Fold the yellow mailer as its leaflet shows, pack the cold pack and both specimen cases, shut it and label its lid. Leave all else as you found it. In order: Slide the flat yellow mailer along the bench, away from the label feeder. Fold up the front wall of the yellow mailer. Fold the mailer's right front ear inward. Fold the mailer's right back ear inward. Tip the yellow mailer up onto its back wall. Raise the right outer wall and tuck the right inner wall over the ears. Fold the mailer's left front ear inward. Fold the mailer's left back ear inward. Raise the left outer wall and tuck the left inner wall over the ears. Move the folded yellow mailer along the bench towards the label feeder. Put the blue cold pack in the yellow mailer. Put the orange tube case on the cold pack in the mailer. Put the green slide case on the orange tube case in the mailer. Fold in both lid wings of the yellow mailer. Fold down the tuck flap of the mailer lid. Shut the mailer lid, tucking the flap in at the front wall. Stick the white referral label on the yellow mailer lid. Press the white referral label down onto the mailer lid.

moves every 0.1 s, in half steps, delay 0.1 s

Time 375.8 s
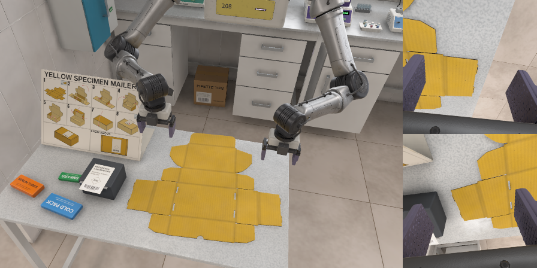C544 R464690450500600500598500480094e427655522 L569705434500600500598500480094e634663484

hold
Re488486496
Re472464488
Re462448483
Re463442481
Re465440480
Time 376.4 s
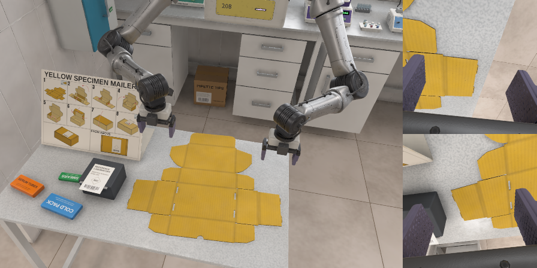C544 R464690450499600500598501480094e422649519 L569705434500600500598500480094e634663484

Re471440478
Re475442478
Re478440477
Re483442476
Re485442477
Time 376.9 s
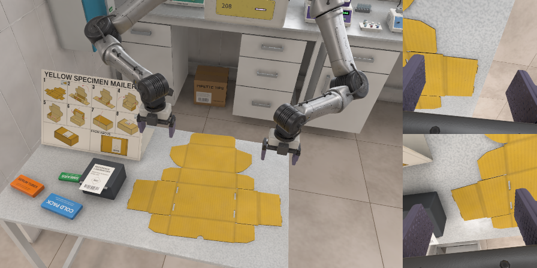C544 R464690450499600500598500480094e415633514 L569705434500600500598500480094e634663484

Re490442475
Re493442474
Re496440473
Re498440474
Re503442472
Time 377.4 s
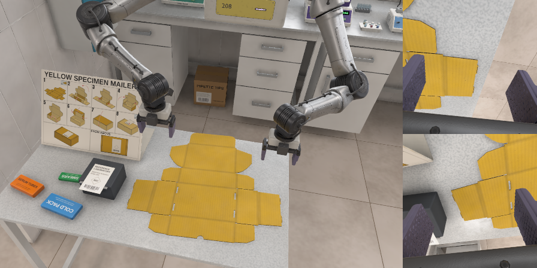C544 R464690450500600500598500479094e412618507 L569705434500600500598500480094e634663484

Re505440473
Re512440468
Re509456478
hold
hold
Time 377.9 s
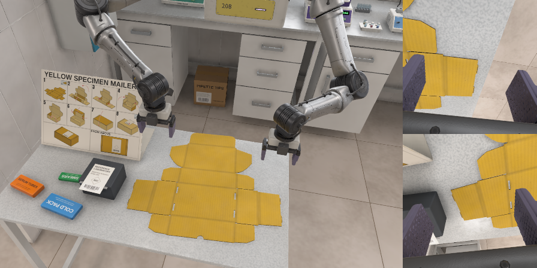C544 R464690450500600500598500479094e414604501 L569705434500600500598500480094e634663484

hold
hold
R498498499
L500498500
R500498500e497504501 Le502510496
Re496510503 Le503520495
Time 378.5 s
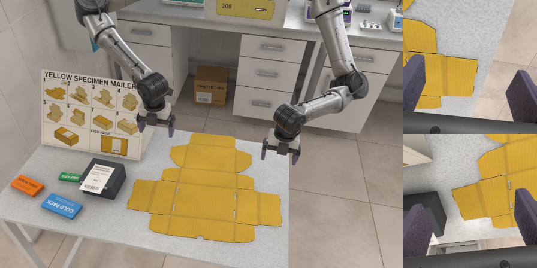C544 R464690450500600500598500480094e414604501 L569705434500600500598500480094e634663484

Re494514504 Le504526493
Re493516505 Le503526490
Re493518505 Le503530490
Re493520505 Le501532489
Re495520506 Le501530489
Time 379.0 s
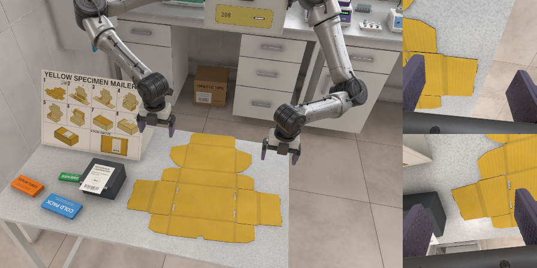C544 R464690450500600500598500480094e412607502 L569705434500600500598500480094e635669482

Re495520506 Le501530489
Re495518506 L500500500e501528489
Re495516504 Le501526489
Re498514504 L500500500e500520491
R500502500 L500502500e500514496
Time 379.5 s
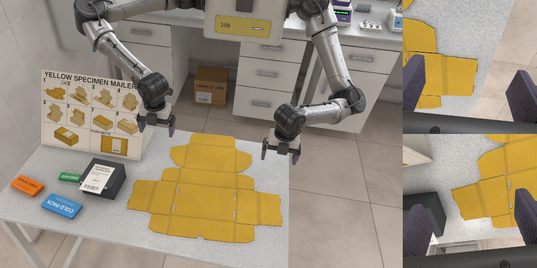C544 R464689450500600500598500480094e411612503 L569705434500600500598500480094e635677479

Le499508497
R500502500
hold
hold
B500504500
B500514500
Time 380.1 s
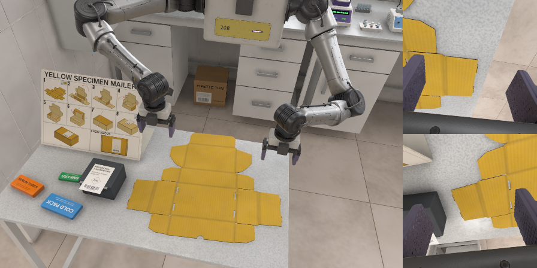C544 R464690450500600500598500480094e411613504 L569705434500600500598500480094e635679478

B500529500
B500544500
B500554500
B500560500
B500561500
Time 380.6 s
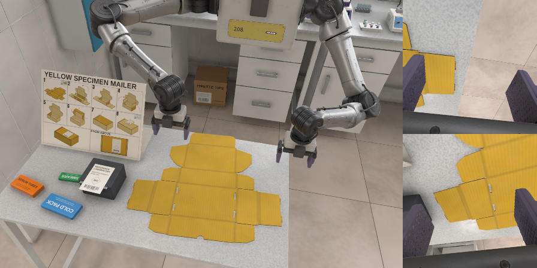C544 R480690447500600500598500480094e426613500 L585705431500600500598500480094e651679475

B500557500
B500548500
B500536500
B500521500
hold
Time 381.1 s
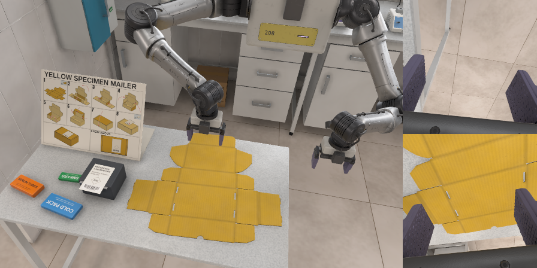C544 R507690441500600500598500480094e453613495 L613705425500600500598500480094e677679470

hold
hold
hold
hold
hold
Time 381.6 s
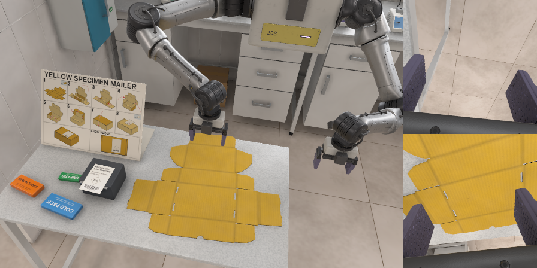C544 R508690441500600500598500480094e454613495 L613705425500600500598500480094e679679469

hold
R480510508506474501460 L462504512501528498460e491480473
R462522517512448504460 L428508526503556499460e476462450
R449526521513434505460 L407510531503570499460e457470448
R449526521514434503500 L408512534503572499460
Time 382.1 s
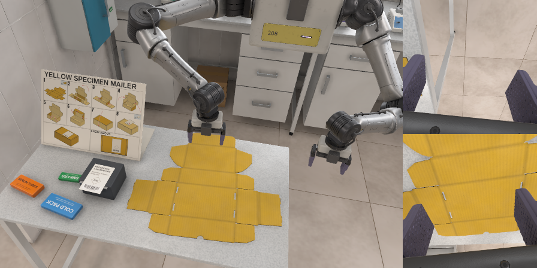C544 R505692443498600504600502497094e454614495 L607706427501600501592500462089e677675464

R451530522516434504460 L407516536504572497460
R451532522515434506460 L406522535502572496460
R447536520512434506460e497506505 L402530533501570498460
R445544519512434508460e498508504 L401540535501570498460
R444552521511434510460e498512504 L398550535502568496465
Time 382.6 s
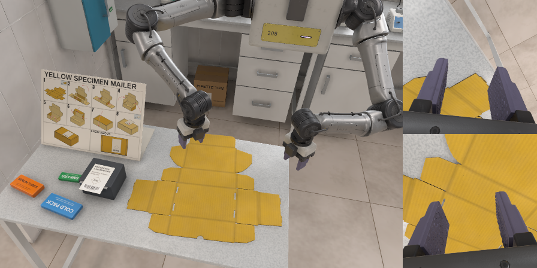C544 R492700448489599513584502554051e452616498 L582711435504600501551499414044e659673457

R444560521511434510467e497518505 L398556535502566496500
R441564519510434512500e494528512 L398558535501564498500
R441572519509434514500e494544517 L407556533500560500500
R440576521507434513500e493552521 L442536522500538500500
R445570519505438512500e492544525 L480512508500516500500
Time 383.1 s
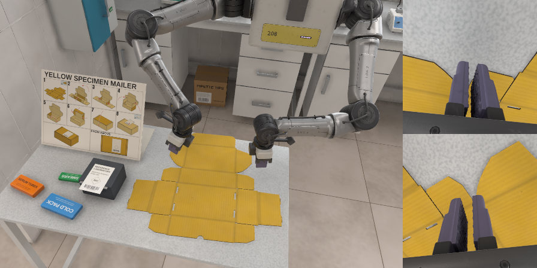C544 R477716453472595511540501592008e451623500 L556725444507600500495500400008e634674456

R465546511503460508500e494526515 L501502498
Re499514506
hold
hold
R500502500
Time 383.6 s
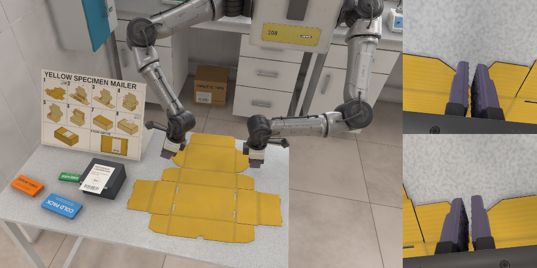C544 R469725455464593504511500599008e450629504 L553727445507600499488500401008e631674457

hold
R500514500 L500512500
R500536500 L500536500
R502548501 L502548501
R504542502 L502542501
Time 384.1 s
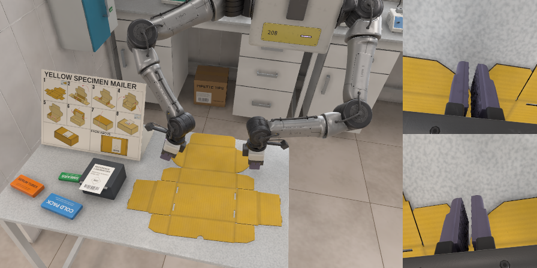C544 R469729455464593504512500599008e451631503 L553730445507600499488500401008e631675458

R500526500 L500526500
R498512499
hold
hold
R505502496 L493500496
R511500492 L487498495
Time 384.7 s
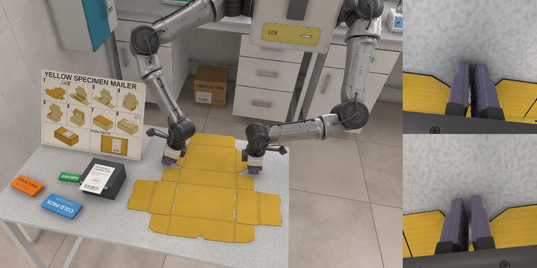C544 R469734455465593504512500599008e453634502 L554736445507600499488500401008e630676460

R520500488500500500500 L479498493
R523500487 L481498493
R515500492 L487500495
R512500499 L497500501
R529500510e505498491 L517500511
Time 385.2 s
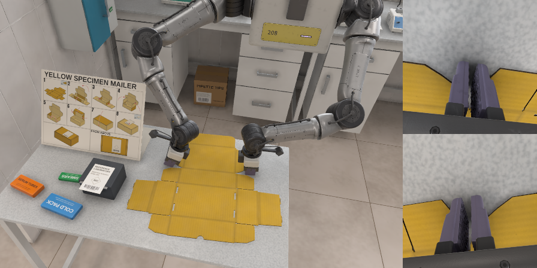C544 R472734453464593504512500599008e454635500 L550736444507600499488500401008e626676460

R551500519499502497500 L542500519
R575500530 L565500527500502500500
R589502537501504498500 L578500531
R595502542501504498500 L584500534502504501500
R597500543499504497500 L587500536
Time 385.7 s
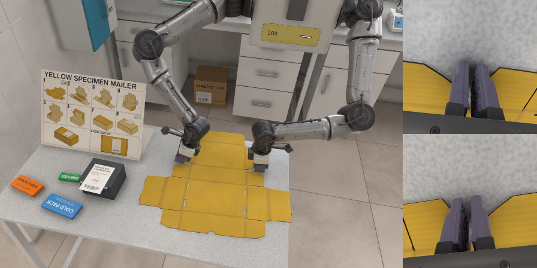C544 R484734459464593505513500599008e456636497 L562736448508600499487500401008e639678460

R602502546500504496500e526520475 L591500538502504501500
R601500545 L591500538
R600502542500504496500 L590498535500504500500
R599502544 L590498535
R601500545501504498500 L591500538502504501500e591486515
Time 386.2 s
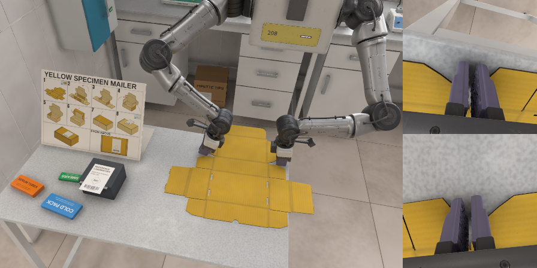C544 R507734470465593505516500599008e463642492 L584736457507600499484500401008e662679463

R601500545501504498500 L592500536e589480519
R600500542500504496500 L590500535500504500500
R593500543500504496500 L584500534
R577500538e550532476 L569500531
R564500529499502497492 L557500525501502503492
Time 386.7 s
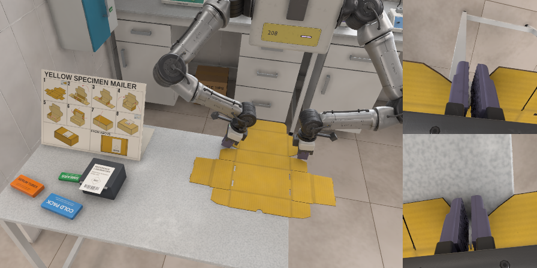C544 R531734481466594507519500598008e475652485 L607736466508600498481500402008e684675468

R542500515 L535500516
R519500507501502498500
hold
R501500498
hold
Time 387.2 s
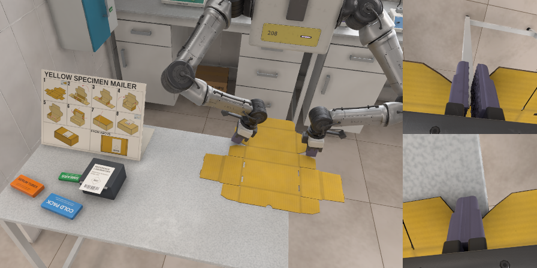C544 R539734485466594507521500598000e481655482 L615736469507600499480500402008e692672471

hold
hold
R500494500500500500540 L503494499501500498540
R495468502498500499540 L510468498501500498540
R495444497499500497540 L511442488503500499540
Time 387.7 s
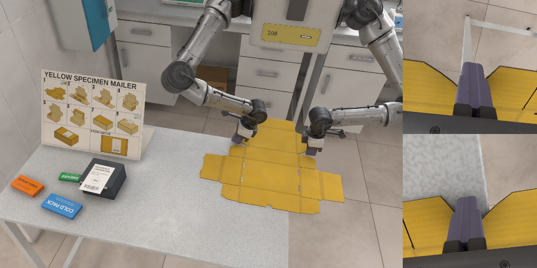C544 R539734485467594507521500598000e481655482 L615735469507600499480500402000e692672471

R516456474497500492540 L491446452509500500540
R541484447497500487540 L465468415516500499540
R556502434497500485540 L448482392521500499540
R558506431497500485540 L444488390523498498540
R558510435497500485534e539502477 L443490392523498498540
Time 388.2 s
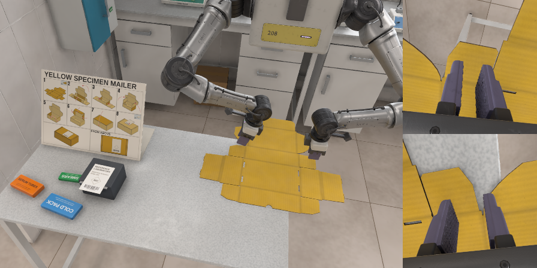C544 R546726477474596505521500598036e482651480 L610725455507599509480510403023e687667463

R558510435497500485500 L443490392521500499540
R560508432497500485500 L442490389521500499533
R559508434497500485500 L444492390519500498500
R558506435495500484500 L450500396519500498500
R554506438495500484500 L459508400516498499500
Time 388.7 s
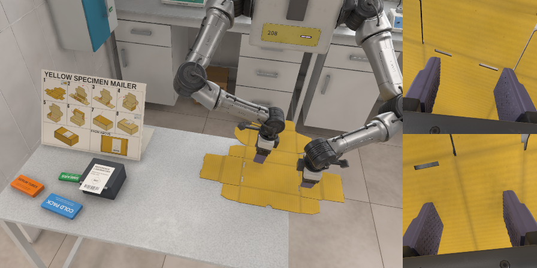C544 R561729460487599503521500598070e493653474 L596723426508595529481530406068e663664451

R548506446496500487500 L472518416512498499500
R541506456497500489500 L481522432507500499500
R535506462498500490500 L487526442505500498500
R526504471499500493500 L491520457503500499500
L496510478
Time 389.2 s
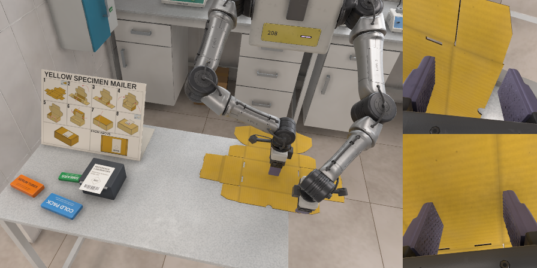C544 R573730446498600501520500598070e502655472 L589726406508591540481540410074e636659446

R504500497
hold
hold
hold
hold
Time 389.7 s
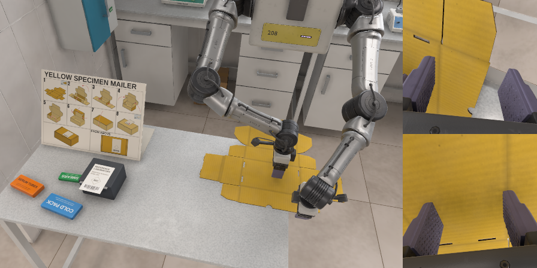C544 R575731445500600500521500598070e503656472 L588728403508591540481540410074e631658446

R498500499
hold
hold
hold
R500502500 L501506503
R499516502 L504530513
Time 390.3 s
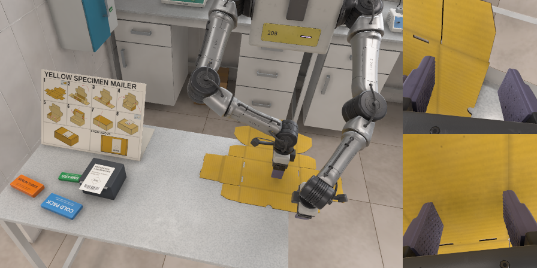C544 R575731444500600500521500598070e503656472 L588728403508592539482540410074e631658446

R499530502498498499500e508510502 L505556525
R501534503 L507556530503500499500
R500528500 L504536527
R498516499 L504512518
R498516499500500500500 L505500512
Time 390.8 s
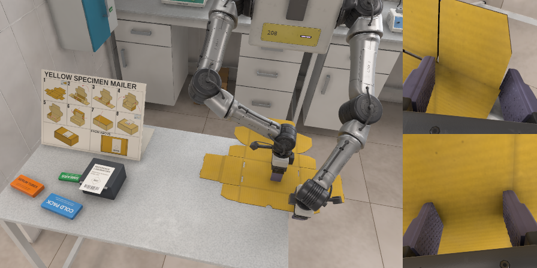C544 R575735445500600500520500598070e505657472 L589738409508591540482541411074e631663449

L504496509
L500494504
L502488501
L501480498497500501497
L501474498e525488490
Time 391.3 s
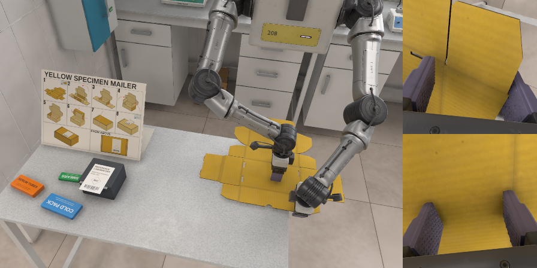C544 R575735445500600500520500598070e505657472 L589736410508591540482541411074e636665449

L502468501496500500500e532486490
L501462503495500502500
L502462505492500503478
L503464508485500503500
L504466513478500504475
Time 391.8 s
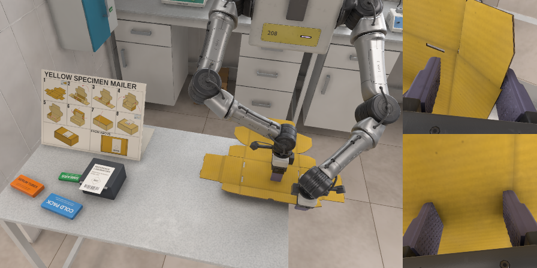C544 R575735445500600500520500598070e505657472 L590728411507594535482535408058e644662447

L506470519474500507500
L507474522474500507482
L506480523474500507500
L506486528474500507500
L507490530477500506500
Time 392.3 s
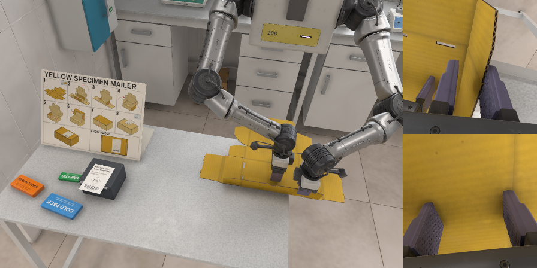C544 R575735445500600500520500598070e505657472 L591722415503599512481512403027e659662448

L506494528481500506492
L503502511489500503500
L500510496496500500495
L499512488
L497512492501500498485
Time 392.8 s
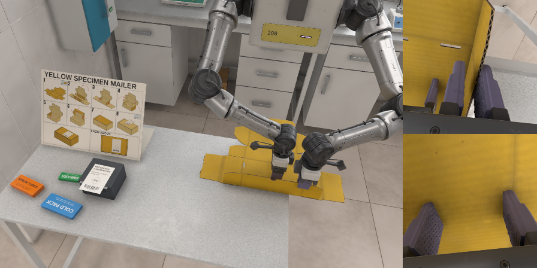C544 R575735445500600500520500598070e505657472 L591722418500600500481500402015e666663450

L500506496
hold
hold
R498508499500500500472
R498468499
R496420498
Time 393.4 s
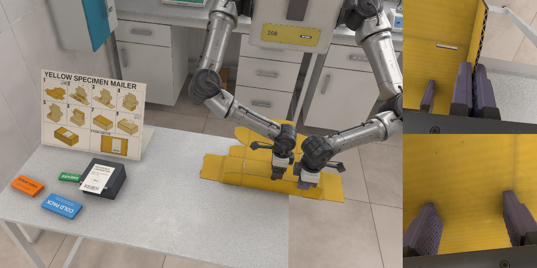C544 R575735445500600500520500598070e505657472 L591722417500600500481500402003e665663450

R483390485
R463396472e457434487
R437432452e452446498
R418466437e452462507
R407490427
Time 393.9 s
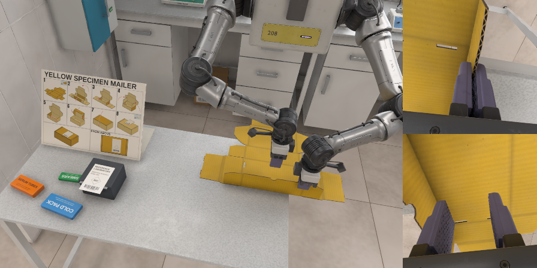C544 R568714439500600500519500598042e495645469 L591722418500600501481501402003e665663450

R411500429
R442528455
R477556484500500500460
R502574501500500500460
R504570502500500500460
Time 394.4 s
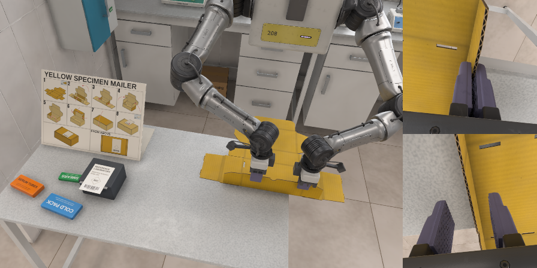C544 R550718425500600500520500598042e489644472 L591722417500600501480501402003e665663450

R501544503
R501518503498500499464
R500502500
hold
hold
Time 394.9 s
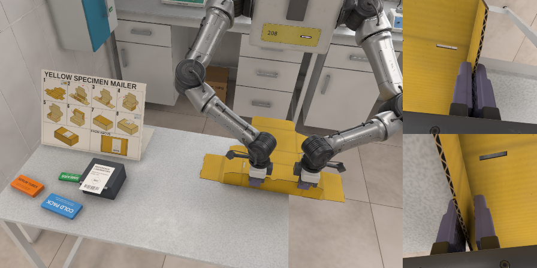C544 R551728426501600500520500598009e492650473 L591722418500600501481501402003e665663450

hold
R500500500499500502500
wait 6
R503502499
hold
hold
L500502500500502500529
hold
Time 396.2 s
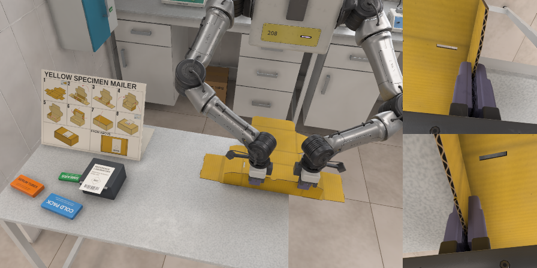C544 R551727426501600500520500598003e492650473 L591722418500600500481500402003e665663450

hold
hold
hold
hold
hold
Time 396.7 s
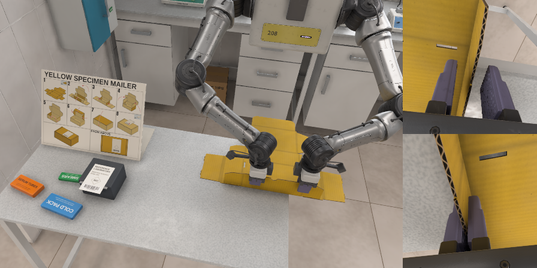C544 R551727426501600500519500598003e492650473 L591723418500600500480500402032e665663450

hold
L509504500501500503500
L529508501501498507500
L544512502503498508500
R500500500 L548514502502500510500e551496515
L547512509502500510500
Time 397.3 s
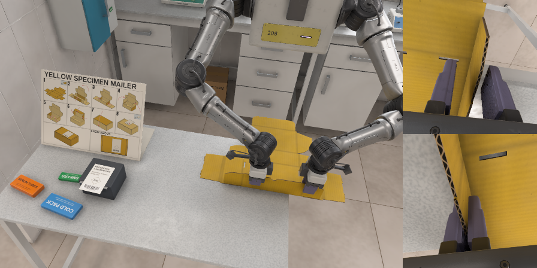C544 R551728426501600500520500598003e492650473 L597724418496600501481501402032e670663452

L549508523502500510500
L537506542503500513500
L513504554503500515500
L484504557505500516500
L460504551504500518500
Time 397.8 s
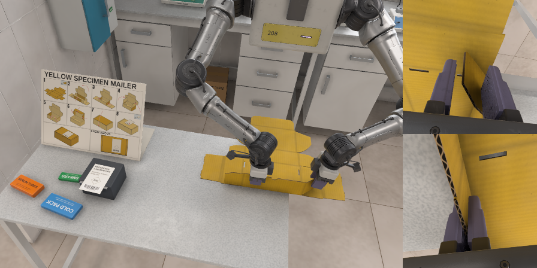C544 R551727426501600500518500598003e492650473 L605726426484599503481500402032e684663458

L446504535503500515500
L437502513
L436498489
L438496477
L454496476
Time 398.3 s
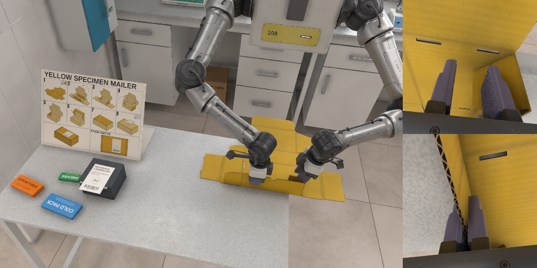C544 R551727426500600500519500598003e492650473 L591726431477597505481500402031e678668459

L478498486
L518496496500502500469
L564494499
R497502487 L597494500501500507500
R491502461 L605498509502498517500
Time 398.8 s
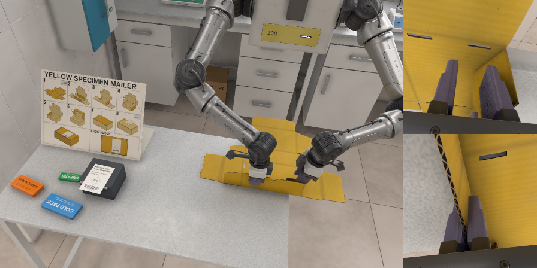C544 R551727425501600500520500598003e492650473 L594725428476597505480500402024e677667458

R484500440499502502500e529492483 L595508520503496533500
R481500432 L577518529503496551500
R482500430 L564530533503496560500
R484502435 L559542535505496561500
R486500448 L546562524502494548500
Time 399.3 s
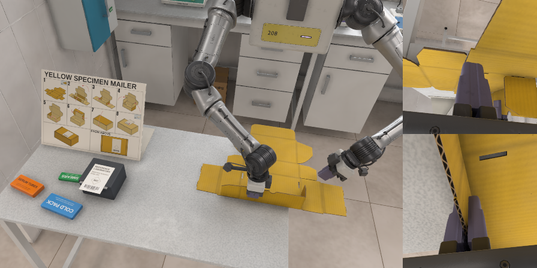C544 R547727410501600501520499598003e500649470 L615729435441581506484495401000e703664475

R491500473 L527588509500496527500
L492580507499498511500e470544514
L453542512e466530492
L444492512
L464456504
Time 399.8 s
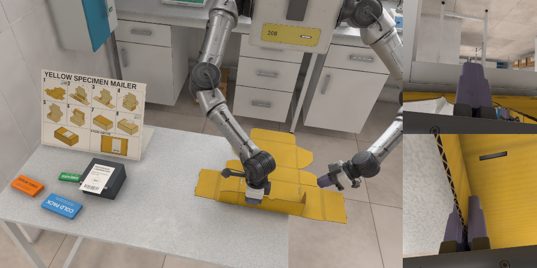C544 R546727405501600500520500598003e505650468 L615745438428569504488493401000e703673484

L481440502501502498500
L477436502
L462444503503504495500
L452456502502506488500
L445470503502508479500
